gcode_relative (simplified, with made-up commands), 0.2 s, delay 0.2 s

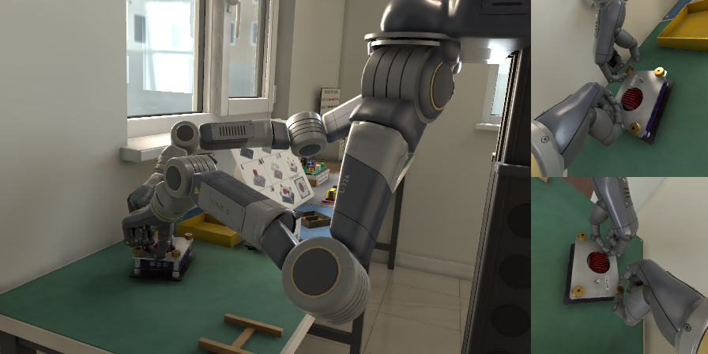R 584 126 43, 0 0 -100, 16 99 0, 2, tips 17 35 106, 20 59 108, 7 45 70, -10 42 62, -22 40 56. L 522 213 38, 11 -4 -99, -94 33 -12, 0, tips 17 -41 104, 20 -51 106, 7 -45 63, -10 -43 56, -22 -42 51. Base. Camera 6 882 386, 38 -90 -21, -92 -40 5

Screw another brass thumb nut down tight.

T1 G91 G1 X0.0 Y0.0 Z0.0 A0.0 B0.0 C0.0 S6.1
T1 M100 (thumb) 0.6 -1.7 -0.9
T1 M100 (index) -0.7 4.6 -0.8
